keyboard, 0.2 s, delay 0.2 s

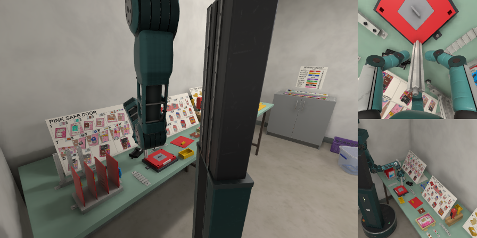R -184 439 790, -2 100 2, -48 1 -88, 34, tips 0 -26 153, 21 12 152, -22 13 152. Base. Camera 559, 0 35 94, 100 -1 0

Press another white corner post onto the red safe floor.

> a7 r26 s2
